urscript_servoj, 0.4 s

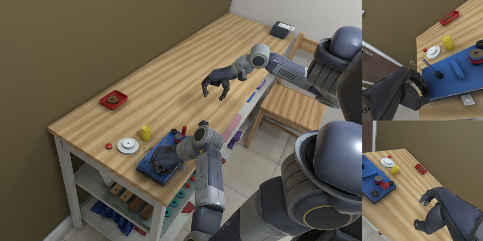R joints 104 54 -95 117 51 -66 7, 398 -346 174, 0 0 -100, 100 8 0, 45, tips 15 17 124, 24 77 125, 6 77 125, -10 40 66, -22 39 59. L joints 18 25 -80 95 -11 -88 72, 422 1 62, 0 1 -100, -99 -17 0, 16, tips 14 -28 124, 24 -60 126, 6 -59 125, -10 -42 56, -22 -42 51. Torso joints 663. Base. Camera 212 556 820, 24 -71 -66, -89 -43 15
servoj([1.8108, 0.9400, -1.6505, 2.0476, 0.8924, -1.1456, 0.1254]) # right
rq_move(136) # right
set_thumb([0.015, 0.017, 0.124]) # right
set_index([0.024, 0.077, 0.125]) # right
set_middle([0.006, 0.077, 0.125]) # right
set_ring([-0.010, 0.040, 0.066]) # right
set_little([-0.022, 0.039, 0.059]) # right
servoj([0.3142, 0.4285, -1.3974, 1.6519, -0.1939, -1.5316, 1.2635]) # left
rq_move(211) # left
set_thumb([0.014, -0.028, 0.124]) # left
set_index([0.024, -0.060, 0.126]) # left
set_middle([0.006, -0.059, 0.125]) # left
set_ring([-0.010, -0.042, 0.056]) # left
set_little([-0.022, -0.042, 0.051]) # left
set_torso([0.663])
set_base([0.000, 0.000, 0.0000])

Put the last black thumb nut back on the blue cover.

servoj([1.8105, 0.9401, -1.6503, 2.0468, 0.8926, -1.1453, 0.1250]) # right
set_index([0.024, 0.078, 0.126]) # right
set_ring([-0.010, 0.041, 0.066]) # right
set_little([-0.021, 0.039, 0.059]) # right
servoj([0.3225, 0.4160, -1.4065, 1.6343, -0.2065, -1.5090, 1.2688]) # left
rq_move(250) # left
set_thumb([0.016, -0.040, 0.122]) # left
set_index([0.023, -0.052, 0.123]) # left
set_middle([0.006, -0.055, 0.123]) # left
set_ring([-0.011, -0.042, 0.056]) # left
set_little([-0.021, -0.041, 0.051]) # left
set_base([0.000, 0.000, 0.0001])
